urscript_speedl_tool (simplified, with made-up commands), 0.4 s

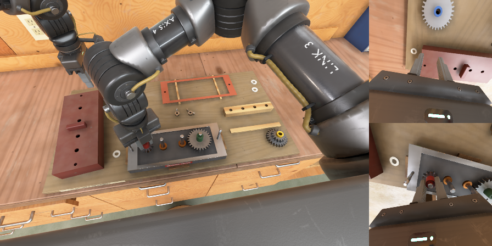R -125 477 237, 0 100 0, 81 0 59, 22. L -342 423 464, 0 100 0, 17 0 -99, 35. Base. Head -9 57. Camera 568, 0 84 55, 100 0 0

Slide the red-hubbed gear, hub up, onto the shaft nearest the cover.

right: speedl(in_tool([0.000, -0.001, 0.019, 0.00, 0.00, 0.00]), a=5)
right: rq_move(255)
left: speedl(in_tool([0.000, 0.000, 0.000, 0.00, 0.00, 0.00]), a=5)
left: rq_move(175)
set_base([0.000, 0.000, 0.000])
set_head([0.00, 0.00])
